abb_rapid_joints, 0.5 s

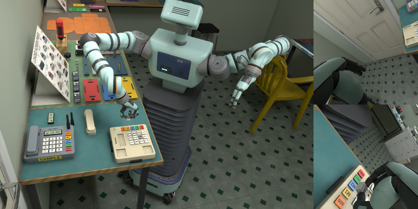R joints 105 53 -93 95 -70 71 80, 481 -72 95, 19 -5 -98, -60 78 -16, 7, tips 16 25 91, 15 51 92, 6 38 53. L joints 62 134 -31 123 144 -68 32, 378 360 313, 0 0 -100, -98 19 0, 81, tips 13 10 103, 18 -89 104, 3 -90 105. Torso joints 207. Base. Camera 1342 328 933, -75 -24 -61, -38 92 11
T_ROB_R: MoveAbsJ [105.3,53.1,-93.4,94.7,-69.7,71.1,79.7], vmax, fine, tool0;
T_ROB_R: g_MoveTo 7.0;
T_ROB_R: Set_thumb [15.7,24.8,90.6];
T_ROB_R: Set_index [14.9,51.0,91.6];
T_ROB_R: Set_middle [5.6,37.9,53.1];
T_ROB_L: MoveAbsJ [61.8,133.9,-31.0,122.7,143.9,-68.5,31.5], vmax, fine, tool0;
T_ROB_L: g_MoveTo 80.6;
T_ROB_L: Set_thumb [12.7,10.3,103.3];
T_ROB_L: Set_index [17.8,-89.0,104.3];
T_ROB_L: Set_middle [3.4,-89.5,105.2];
Set_torso [207.1];
Set_base [0.0,0.0,0.0];

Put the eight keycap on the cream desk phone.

T_ROB_R: MoveAbsJ [103.2,36.9,-93.1,79.3,-70.2,69.3,80.4], vmax, fine, tool0;
T_ROB_R: g_MoveTo 0.0;
T_ROB_R: Set_thumb [16.1,33.6,87.0];
T_ROB_R: Set_index [16.9,41.4,86.2];
T_ROB_R: Set_middle [5.7,37.4,53.3];
T_ROB_L: MoveAbsJ [61.9,134.1,-31.0,122.8,144.0,-68.5,31.6], vmax, fine, tool0;
Set_base [0.2,0.2,0.0];
